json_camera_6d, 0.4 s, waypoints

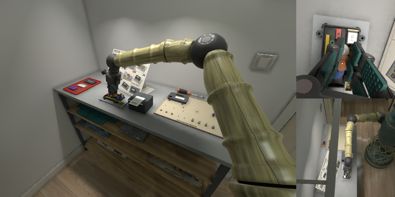R -245 -51 853, -24 68 70, 63 -44 64, 16. Base. Camera 490, 0 -83 -55
{"arm": {"position": [-0.245, -0.051, 0.853], "rotation": [-0.736, -0.592, 0.327, 0.635, -0.436, 0.638], "gripper": 0.016}, "base": [0.000, 0.000, 0.000]}

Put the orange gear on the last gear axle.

{"arm": {"position": [-0.239, -0.082, 0.830], "rotation": [-0.736, -0.593, 0.327, 0.634, -0.435, 0.639], "gripper": 0.016}, "base": [0.000, 0.000, 0.000]}
